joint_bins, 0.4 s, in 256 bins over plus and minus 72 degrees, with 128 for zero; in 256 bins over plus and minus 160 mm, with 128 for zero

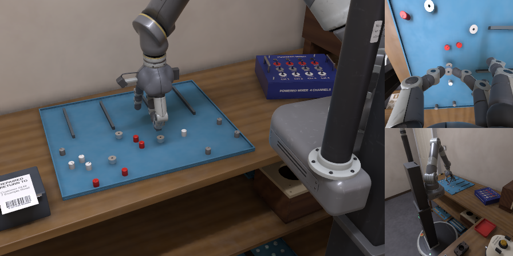R joints -47 36 -7 108 -4 39 27, 464 346 888, 4 1 -100, 100 0 4, 15, tips 0 -21 176, 30 94 177, 0 17 177, -30 95 176. Torso joints 787. Base. Camera -567 600 1549, 79 -28 -55, -33 -94 0

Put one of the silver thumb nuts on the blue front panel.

144 120 122 138 133 126 125 0 128 128 128 128 128 128 128 128 128 128 128 128 128 128 128 128
